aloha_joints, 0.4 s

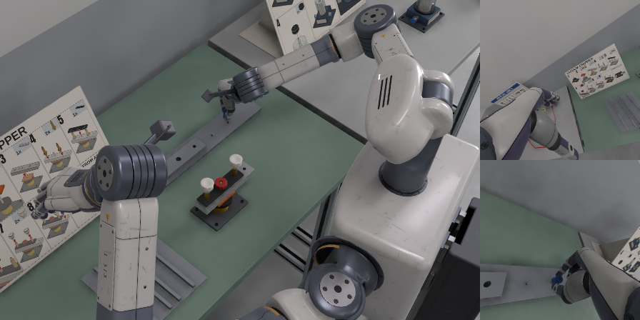R joints 77 57 -105 97 38 -67 101, 579 -376 64, 1 -1 -100, 76 -65 1, 3, tips 15 33 124, 16 59 125, 7 44 72, -10 40 64, -21 39 58. L joints 101 65 -43 110 87 -115 40, 433 341 547, 0 0 -100, -100 0 0, 96, tips 15 12 123, 21 -106 124, 4 -106 125, -13 -107 122, -28 -104 102. Torso joints 809. Base. Camera -26 794 1435, 27 -58 -76, -87 -49 6
[1.766, 1.135, -0.759, 1.918, 1.524, -2.006, 0.697, 1.00, 0.015, 0.012, 0.123, 0.021, -0.106, 0.124, 0.004, -0.106, 0.125, -0.013, -0.107, 0.122, -0.028, -0.104, 0.102, 1.340, 0.997, -1.839, 1.686, 0.657, -1.161, 1.769, 0.03, 0.015, 0.033, 0.124, 0.016, 0.059, 0.125, 0.007, 0.044, 0.072, -0.010, 0.040, 0.064, -0.021, 0.039, 0.058, 0.809, 0.000, 0.000, 0.000]

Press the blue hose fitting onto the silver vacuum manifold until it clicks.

[1.766, 1.135, -0.759, 1.918, 1.523, -2.006, 0.696, 1.00, 0.015, 0.012, 0.123, 0.021, -0.106, 0.124, 0.004, -0.106, 0.125, -0.013, -0.107, 0.122, -0.028, -0.104, 0.102, 1.373, 1.035, -1.831, 2.012, 0.613, -1.363, 1.863, 0.00, 0.017, 0.053, 0.117, 0.019, 0.042, 0.118, 0.007, 0.044, 0.068, -0.010, 0.040, 0.060, -0.020, 0.040, 0.055, 0.809, 0.000, 0.000, 0.000]
